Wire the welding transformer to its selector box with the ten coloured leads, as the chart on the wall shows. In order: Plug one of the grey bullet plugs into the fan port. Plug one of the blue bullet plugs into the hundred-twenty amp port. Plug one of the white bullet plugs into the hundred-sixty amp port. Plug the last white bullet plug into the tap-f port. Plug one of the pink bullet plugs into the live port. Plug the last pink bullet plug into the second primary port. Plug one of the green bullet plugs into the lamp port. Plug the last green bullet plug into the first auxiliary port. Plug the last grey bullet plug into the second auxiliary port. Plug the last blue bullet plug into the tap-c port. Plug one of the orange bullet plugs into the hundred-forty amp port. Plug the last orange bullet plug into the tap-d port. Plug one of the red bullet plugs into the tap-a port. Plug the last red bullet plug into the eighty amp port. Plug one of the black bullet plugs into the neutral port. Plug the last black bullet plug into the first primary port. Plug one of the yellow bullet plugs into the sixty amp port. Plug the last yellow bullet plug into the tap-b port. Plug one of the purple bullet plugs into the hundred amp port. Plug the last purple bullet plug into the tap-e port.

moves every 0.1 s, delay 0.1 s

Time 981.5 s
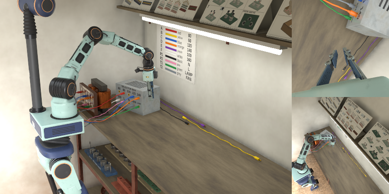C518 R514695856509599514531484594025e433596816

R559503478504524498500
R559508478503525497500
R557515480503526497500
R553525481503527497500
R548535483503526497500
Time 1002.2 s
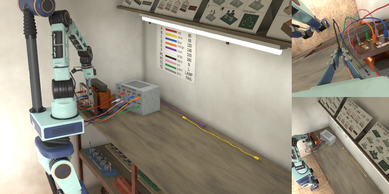C518 R410692854507600502468501595012e388565788

R468504558501495499500
R471503559502495499500
R472504559502495500500
R472504560502495500500
R474506558501495499500
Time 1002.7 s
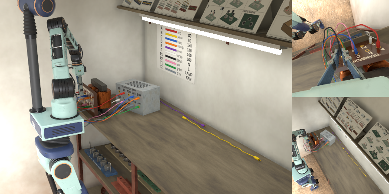C518 R389695888507600502459501591012e378582812

R476510552501495499500
R485519536
R496527517502499501500e496521516
R502529506
R504528503
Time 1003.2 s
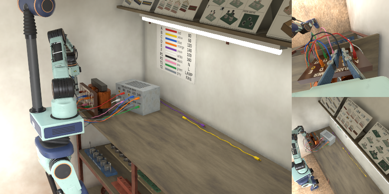C518 R381705907507600503454500589012e374598825

R504527502
R503527501500500501500
R503522500
R502515500
R501508500
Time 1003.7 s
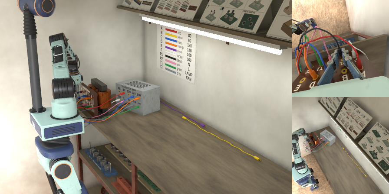C518 R382718908506600504454500589012e375604830

R501504500
hold
hold
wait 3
R503499502499499500500
R506498503
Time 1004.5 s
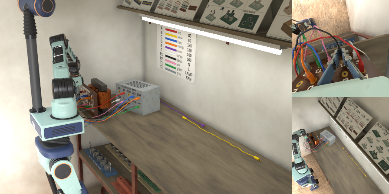C518 R382720908506600504454499589012e375604830

R507499504
R505500503
R505500503
R505500503
R504499502
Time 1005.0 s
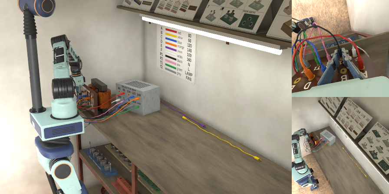C518 R385719909506600503453500588012e377605831

hold
R501500501500500500500
hold
R502500501
R505500503
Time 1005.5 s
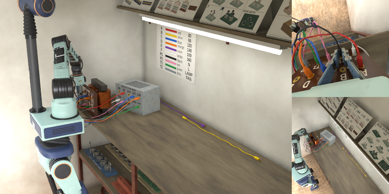C518 R386719910506600503453500588012e378606832

R509500505
R512500507
R513500507
R512500507
R508500505
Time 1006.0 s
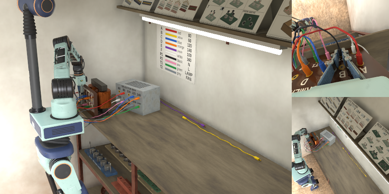C518 R388719911505600502453501588012e380607833

R504500503
R500500500
R499500500
hold
hold
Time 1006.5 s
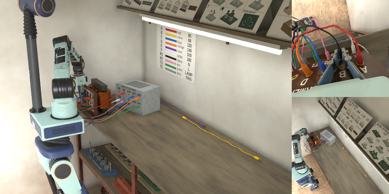C518 R388719911506600503453500588012e379607832

R500500500500500500512
hold
R500500500
hold
hold
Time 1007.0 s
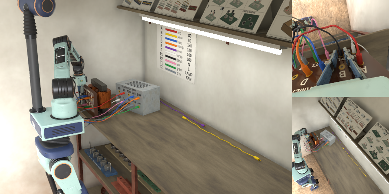C518 R388719911506600503453500588025e379607832

hold
R499494499
R497486499
R495472497
R495460494500500500507
R496448488500501499500
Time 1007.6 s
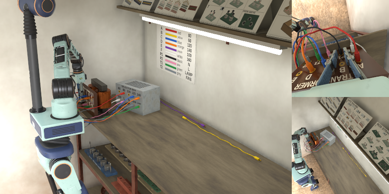C518 R387713910506600503453500588025e379603830

R498443481500501499519
R506448470501503498500
R512460463501504497500
R510477473e506475475
R503494490499501499500e514491493
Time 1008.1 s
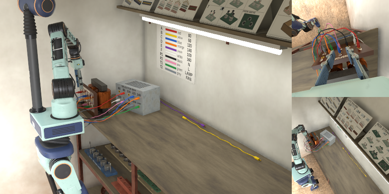C518 R389685896509599505457499590045e380581811

R501502500e519498502
Re521500503
Re521500502
Re521500502
Re520500502
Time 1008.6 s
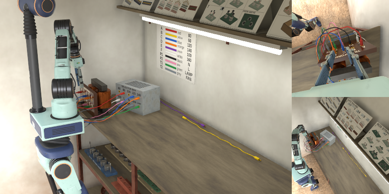C518 R390685895510599504457500590045e390580812

Re520502502
Re521503502
R501501500500500500504e521503502
R507497485501501499500e516492489
R515492461501504497500e507475467
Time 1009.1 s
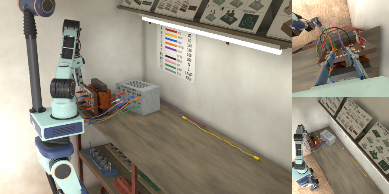C518 R390685895510599504457500590047e401579811

R521490443502506495500
R523494439502506495500
R527499441501506495500
R532500443501506494500
R538499450501507494500
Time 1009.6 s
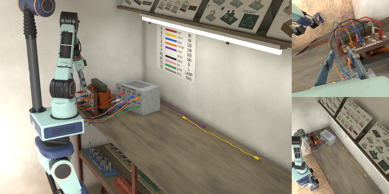C518 R403682865520598507467500594049e399564785

R546499456501507494500
R553500466500507494500
R559500475500507494500
R561500483500506494500
R564500486500506494500
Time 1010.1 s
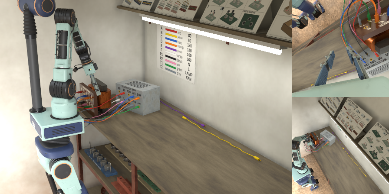C518 R431681847531595507479500598049e400561773

R563500487500506494500
R564499487501506494500
R564499487501506494500
R564499488500506493500
R565500488500506493500
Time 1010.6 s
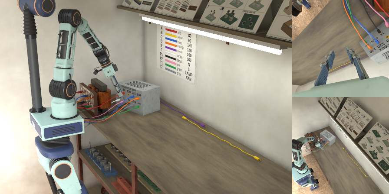C518 R466681840541591504490500599049e407563776

R565499488500506493500
R563499488500506493500
R563499489500505494500
R564499489500505494500
R565499488500506493500
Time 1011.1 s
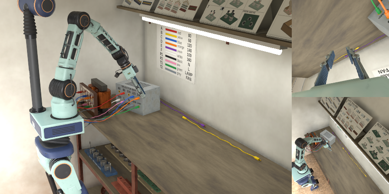C518 R497681834549587499500501600049e416566782

R563500489500506493500
R564501489500506493500
R563505488500506493500
R562512489500506493500
R560520490499506494500
